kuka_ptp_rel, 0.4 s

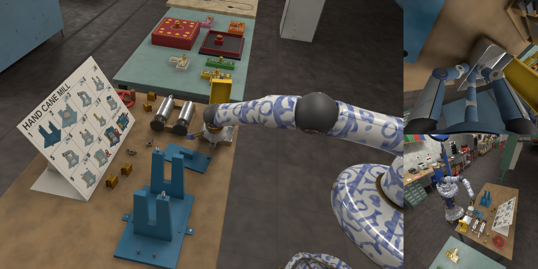R joints -41 73 -42 70 9 42 82, 670 58 30, 26 -50 -83, 39 -73 56, 3, tips 0 -13 147, 6 5 147, -6 5 147. Torso joints 574. Base. Camera 190 826 807, 44 -62 -65, -77 -63 8

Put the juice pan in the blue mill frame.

PTP_REL {A1 -0.90, A2 -3.71, A3 -0.78, A4 1.47, A5 -0.73, A6 1.97, A7 -1.18}
GRIP(0.0)
